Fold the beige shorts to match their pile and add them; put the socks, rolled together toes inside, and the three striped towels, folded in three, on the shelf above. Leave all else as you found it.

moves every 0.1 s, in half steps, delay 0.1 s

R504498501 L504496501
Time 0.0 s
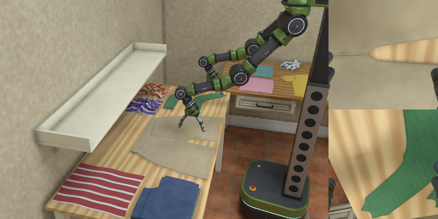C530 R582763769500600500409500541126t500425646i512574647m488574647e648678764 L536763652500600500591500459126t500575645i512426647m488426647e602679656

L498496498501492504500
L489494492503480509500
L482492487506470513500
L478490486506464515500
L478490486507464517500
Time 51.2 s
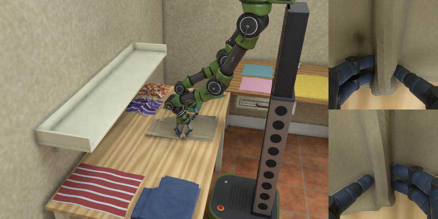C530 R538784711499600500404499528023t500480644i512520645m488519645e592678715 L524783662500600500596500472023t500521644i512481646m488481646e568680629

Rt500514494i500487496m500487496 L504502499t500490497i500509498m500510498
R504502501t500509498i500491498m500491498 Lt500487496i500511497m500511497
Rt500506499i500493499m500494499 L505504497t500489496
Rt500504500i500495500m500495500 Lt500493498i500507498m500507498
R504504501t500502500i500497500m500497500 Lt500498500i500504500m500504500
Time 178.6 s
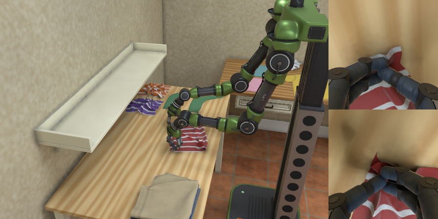C530 R511782686500600501596500528000t500495642i512505643m488505644e613708689 L509782628501600499416501554000t500501640i512497643m488494644e605717590

R504470499 L504470503501502504500
R502472498500500502500 L502472502501502504500t500488493i500511495m500512494
R500472500 L502472502501502504500
R500478500 L502478500t500506505i500498503m500499503
L502486500502502502500i500498503
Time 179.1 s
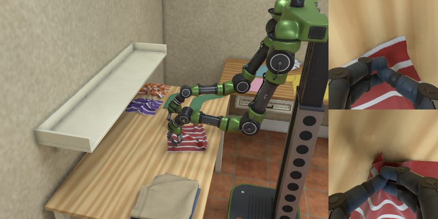C530 R511776686498600501596502528000t500495642i512505643m488505644e615709689 L509776629498600500416498555000t500502641i512496644m488496644e607717590

Lt500504504i500500502
Lt500497499i500503499m500504498
Lt500495498i500505498m500505498
Lt500498499i500501499m500502499
L502500502500498498500t500510502i500491501m500491501
L501500504498498498500t500522502i500476502m500481501
L501500506498496498500t500533501i500471501m500468500
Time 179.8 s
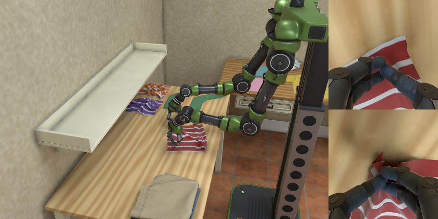C530 R511775686498600501596501528000t500495642i512505643m488505644e615709689 L509775629498600501417498555000t500506644i512494646m488495646e607717589

L501500506498496498500i500477500m500474500
L499500506i500485499m500483499
L501502506499498496500t500506500
L501502506499498496500m500497500
L501502504499496496500t500501500
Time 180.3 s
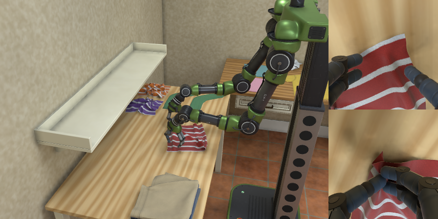C530 R511775686498600501596501528000t500495642i512505643m488505644e615709689 L509776630500600500415500553058t500538645i512463647m488463646e605717590

L501500504498496498500
L501500504
L501500504
hold
hold
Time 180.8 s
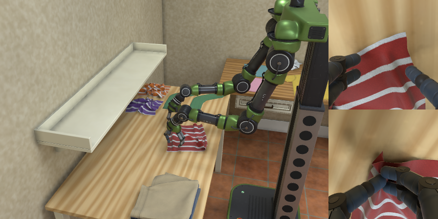C530 R511775686498600501596501528000t500495642i512505643m488505644e615709689 L509776631502600499414503551060t500539645i512462647m488462647e604716591

hold
L502506502
L501514504500500498500
L501522504
L501522504
L503524505
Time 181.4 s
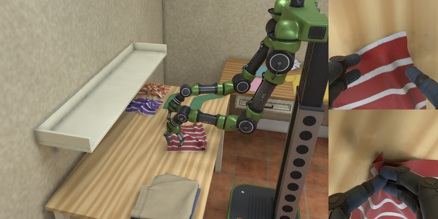C530 R511775686498600501596501528000t500495642i512505643m488505644e615709689 L509778632503600499414503551060t500539645i512462647m488462647e603716592

L503520505
L504514503
hold
hold
hold
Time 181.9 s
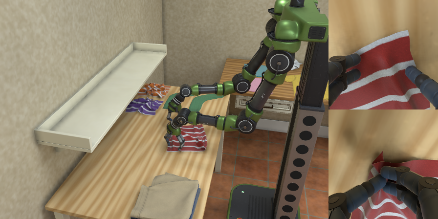C530 R511775686498600501596501528000t500495642i512505643m488505644e615709689 L509783633503600499414503551060t500539645i512462647m488462647e603716592

L502500500498498500500
L502504500
L502506500
L502508498
L502508498
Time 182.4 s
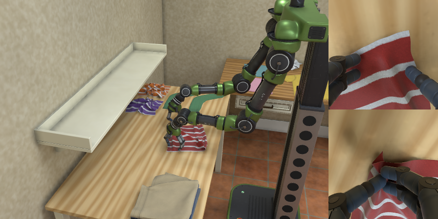C530 R511775686498600501596501528000t500495642i512505643m488505644e615709689 L509783633503600498414504551060t500539645i512462647m488462647e602716592

L502510498
L502508498
Lt500502501
Lt500500501
Lt500495500i500504500m500504500
Lt500491499i500508499m500508499
Lt500488498i500509499m500509499
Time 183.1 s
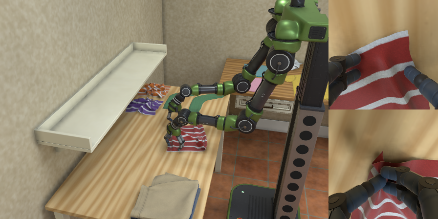C530 R511775686498600501596501528000t500495642i512505643m488505644e615709689 L509784633502600499414502551057t500537645i512463647m488463647e602716592

Lt500488498i500509499m500509499
Lt500491499i500507499m500507499
L505506497t500496500
L504506499t500500501i500501500m500501500
Lt500506502i500497501m500497501
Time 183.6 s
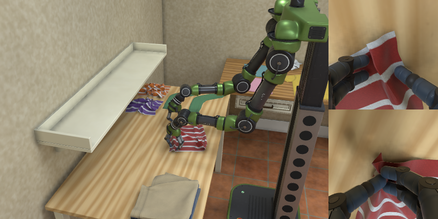C530 R511775686498600501596501528000t500495642i512505643m488505644e615709689 L509784633503600498414503551032t500523643i512474645m488475645e602716592

L504508499t500508502i500495501m500495501
Lt500509502i500496501
Lt500510503i500496501m500497501
Lt500505503i500498501m500499501
Lt500500501i500502500m500502500
L504508499t500496499i500505499m500506499
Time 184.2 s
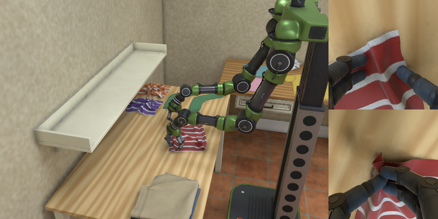C530 R511775686498600501596501528000t500495642i512505643m488505644e615709689 L509784633502600498414503551040t500526644i512470646m488470647e602716592

Lt500496499i500506499
Lt500495499i500505499m500505499
Lt500491499i500508499m500507499
Lt500489497i500510498m500509498
L505506497t500486496i500512497m500512497
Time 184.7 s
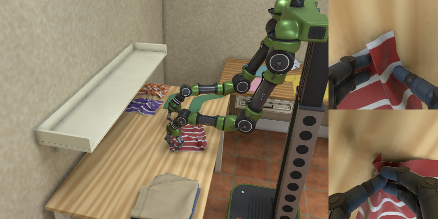C530 R511775686498600501596501528000t500495642i512505643m488505644e615709689 L509784633503600498414503551027t500520643i512477645m488477645e602716592

L503506496t500491498i500509498m500509498
L502506498t500498501i500503500m500503500
Lt500503503i500499502m500499502
L502506500t500505503
Lt500505503i500497502m500497502
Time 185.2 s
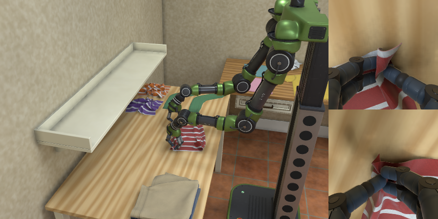C530 R511775686498600501596501528000t500495642i512505643m488505644e615709689 L509785633503600498414504551005t500509641i512487643m488487643e602716593

Lt500505503i500497502m500497502
Lt500505503i500497502
Lt500507503i500496502m500496502
L504508499t500509503i500495502m500495502
Lt500511503i500494502m500494502
Lt500511503i500494502m500494502
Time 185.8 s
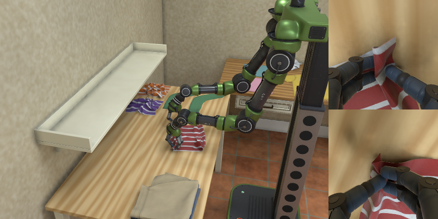C530 R511775686498600501596501528000t500495642i512505643m488505644e615709689 L509784633503600498414503551010t500512643i512485645m488485645e602715593

L505508497t500511503i500494502m500494502
Lt500506502i500497501m500497501
Lt500500501i500501500m500501500
L504508499t500495499i500504499m500505499
Lt500492498i500507498m500508498
Lt500491497i500508498m500509497
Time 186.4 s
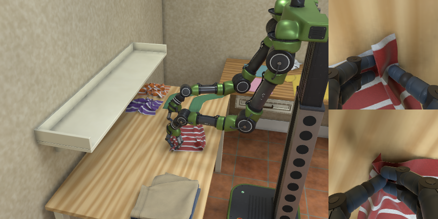C530 R511775686498600501596501528000t500495642i512505643m488505644e615709689 L509784633503600498414503551014t500514643i512484645m488484646e602715593

Lt500488495i500511496m500511496
Lt500488495i500511497m500511497
L502506498t500489495i500510497m500510497
Lt500490496
L502506498t500491497i500508498m500507498
Lt500489495i500509497m500508497
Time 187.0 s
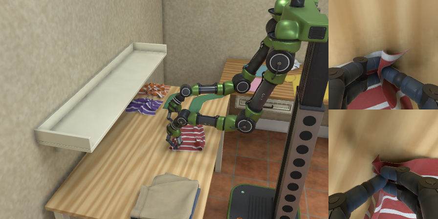C530 R511775686498600501596501528000t500495642i512505643m488505644e615709689 L509785633503600498414504551000t500506641i512492643m488493643e602715593

L502508498t500487494i500511496m500510496
Lt500486493i500512496m500511496
Lt500485492i500512495m500512495
Li500512495
L502506498i500512495m500513495
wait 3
L502508498
hold
hold
R502494500 L502498498502502502500
R502490500 L502488498501504504500
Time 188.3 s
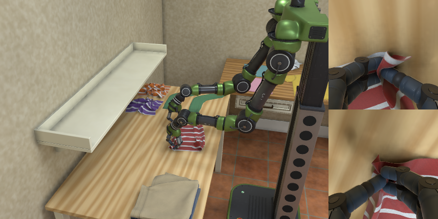C530 R511775686498600501596501528000t500495642i512505643m488505644e615709689 L509785633503600498414503551000t500505641i512493643m488493644e602716592

R502488500 L502480498501504504500i500512495
R504488501500500502500 L502472498501504504500t500485492
R504486501 L504470499501504504500
R504486501 L502470498501504504500t500484492
R504486501 L502472500501504504500m500513494
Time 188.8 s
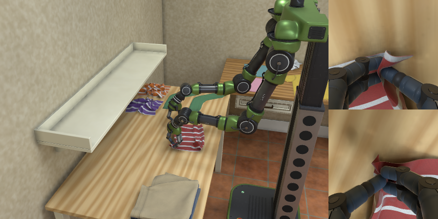C530 R511772686497600501596502528000t500495642i512505643m488505644e616709689 L509779632500600499416500554000t500505641i512493643m488493644e605716591

R504488503 L500472500503504505500i500512495
R502488502500500502500 L502472500503504505500t500484491
R502484502 L502470498501504504500i500513494
R504470501501500504500 L500460500501504506500m500514494
R504452503501502506500 L498448502501504506500
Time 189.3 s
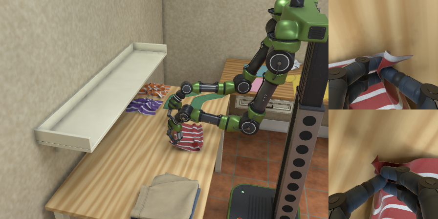C530 R511769686496600501596503528000t500495642i512505643m488505644e617710689 L509773632496600501417496556000t500505642i512493644m488493644e607717590

R504442503503502507500 L497440504501504508500
R504438503503502509500 L497438504501504508500
R506438503503502509500 L497438504503504509500
R506438503 L497438504503504507500
R504438503501502506500 L497438504501506506500
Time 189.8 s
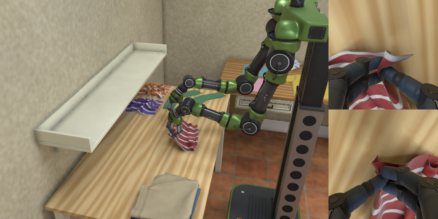C530 R512756687490599503596509526000t500495641i512505643m488505644e620711689 L508759633490599503420490559000t500505642i512493644m488493644e608717590

R504438503501502506500 L497438504501506508500
R504438503503502509500 L497438504501506508500
R504438503503500509500 L497438504503504509500
R504438503503500509500 L497436504503504507500
R504438503503502507500 L497438504501504506500
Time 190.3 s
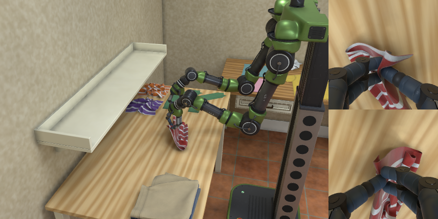C530 R512743688485599504596514526000t500495641i512505643m488505644e621712688 L507747634484599504423485562000t500505642i512493644m488493644e607717590

R504438503501502506500 L495438503501504508500
R504438503501502506500 L495438505501504508500
R499436506501502508500 L489436506501506508500
R493434507503502509500 L484434510501506506500
R486434510503502507500 L480434509501504506500
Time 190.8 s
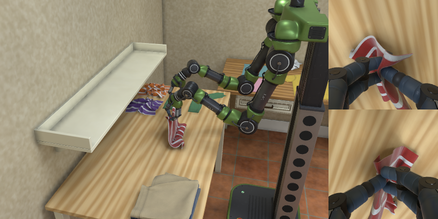C530 R512730688479598506595519525000t500495641i512505643m488505644e620712688 L505733635479598506426480564000t500505642i512493644m488493644e604716591

R484434510503502507500 L478434511501504508500
R484434510501502506500 L478434511501504508500
R486434510501502508500 L478434513501504508500
R486434510501502508500 L478434511501504508500
R488434510501502508500 L478434511501504506500
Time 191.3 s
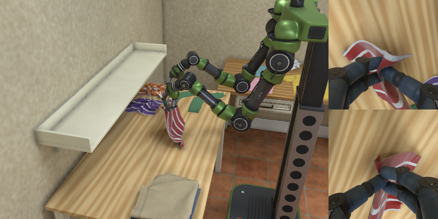C530 R507714691473596507594524523000t500495641i512505643m488505644e614708689 L499717638473596507430475567000t500505642i512493644m488493644e595713595

R486434510503502507500 L478434511501506506500
R486434510503502507500 L478434511501506508500
R486434510503502509500 L478434511501504508500
R486436510 L476436510501504508500
R484446512501500506500 L474444514501504506500
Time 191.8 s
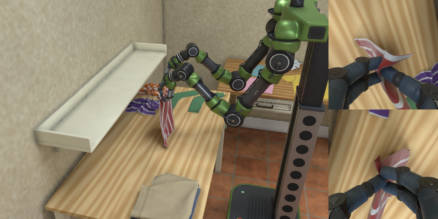C530 R504701693468594509593529523000t500495641i512505643m488505644e608705689 L493704640468594509433471569000t500505642i512493644m488493644e588709598

R478456513501500506500 L471456516501502506500
R476466514501502506500 L469464516501502506500
R476466514501502506500 L467468517501500506500
R476468514501502506500m500487493 L467468517501502506500
R476466514501502506500 L469468517501502506500
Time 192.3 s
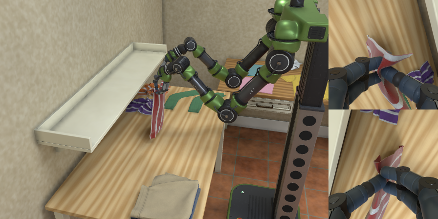C530 R498691696464593510592533522000t500496641i512505643m488505644e601700691 L485694644464593510436468570000t500505642i512493644m488493644e579703602

R476466514501502506500 L469466516501502506500
R477468515501500506500 L471468516501500506500
R486478510 L480476511501500504500
R495490505
hold
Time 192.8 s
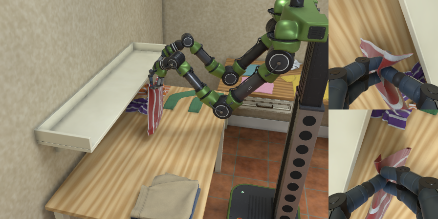C530 R493686699461591511591536522000t500496641i512505643m488505644e597697692 L479689647461591511438465570000t500505642i512494644m488493644e574700604

hold
hold
hold
R502498500
hold
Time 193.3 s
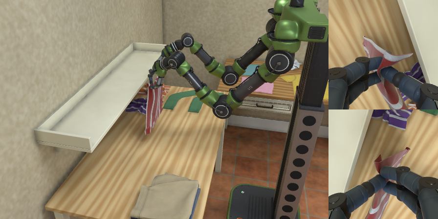C530 R493685699461591511591536522000t500496641i512505643m488505644e597696692 L479689647461591511438465570000t500505642i512494644m488493644e574700604

hold
hold
hold
hold
hold
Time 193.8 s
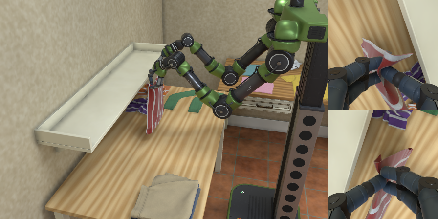C530 R493685699461591511591536522000t500496641i512505643m488505644e597696692 L479689647461591511438465570000t500505642i512494644m488493644e574700604

hold
hold
hold
hold
hold
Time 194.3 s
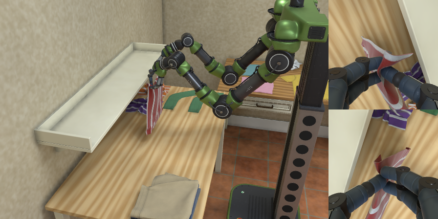C530 R493685699461591511591536522000t500496641i512505643m488505644e597696692 L479689647461591511438465570000t500505642i512494644m488493644e574700604

hold
hold
hold
hold
hold
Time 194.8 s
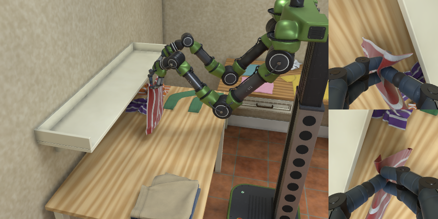C530 R493685699461591511591536522000t500496641i512505643m488505644e597696692 L479689647461591511438465570000t500505642i512494644m488493644e574700604

hold
hold
hold
R506512499 L504508499
R509524497498502498500 L509520497500500498500
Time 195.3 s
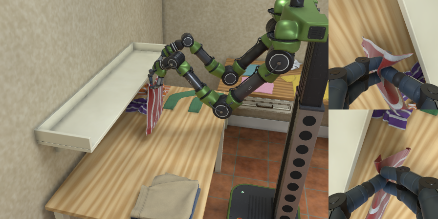C530 R493686699461591511591536522000t500496641i512505643m488505644e597697692 L479689647461591511438465570000t500505642i512494644m488493644e574700604

R511534496 L511528496
R511536496499500496500 L511528496499500496500
R512538498 L510528498
R514536498499500496500 L512528498499500496500
R527530494499500496500 L525526494499500496500
